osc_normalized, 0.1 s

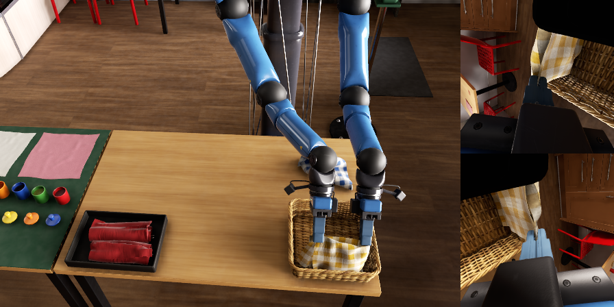R 825 -5 169, 62 -8 -78, 77 -10 63, 4. L 842 124 170, 63 -8 -78, -77 10 -63, 2. Base. Camera 1440 -237 1156, -70 0 -72, 3 100 -3

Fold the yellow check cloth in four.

[-0.041, 0.004, -0.012, 0.003, 0.032, 0.000, 0.88, -0.038, 0.002, -0.011, 0.003, 0.031, 0.000, 0.88, 0.000, 0.000, 0.000]
